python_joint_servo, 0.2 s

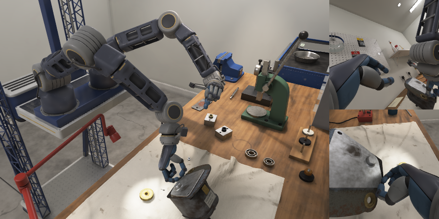R joints 13 54 29 89 101 -51 18, 835 -169 72, 71 4 -70, -40 -80 -45, 1, tips 15 29 90, 16 47 92, 5 37 59, -8 34 53. L joints 36 63 39 84 -99 -67 55, 809 47 233, 19 -89 -41, -40 31 -86, 6, tips 13 -26 104, 13 -53 105, 5 -36 62, -8 -34 55. Torso joints 625. Camera 1123 -674 704, -48 70 -54, 83 56 -1
right.servo_j([0.230, 0.947, 0.499, 1.558, 1.766, -0.882, 0.313])
right.gripper.move(0.001)
right.move_thumb(0.015, 0.029, 0.090)
right.move_index(0.016, 0.047, 0.092)
right.move_middle(0.005, 0.037, 0.059)
right.move_ring(-0.008, 0.034, 0.053)
left.servo_j([0.626, 1.098, 0.682, 1.473, -1.722, -1.171, 0.957])
left.gripper.move(0.006)
left.move_thumb(0.013, -0.026, 0.104)
left.move_index(0.013, -0.053, 0.105)
left.move_middle(0.005, -0.036, 0.062)
left.move_ring(-0.008, -0.034, 0.055)
torso.move(0.625)

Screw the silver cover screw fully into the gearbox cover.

right.servo_j([0.229, 0.947, 0.499, 1.557, 1.766, -0.883, 0.312])
right.gripper.move(0.000)
right.move_thumb(0.015, 0.033, 0.087)
right.move_index(0.016, 0.044, 0.089)
right.move_middle(0.005, 0.037, 0.060)
right.move_ring(-0.008, 0.034, 0.055)
left.gripper.move(0.007)
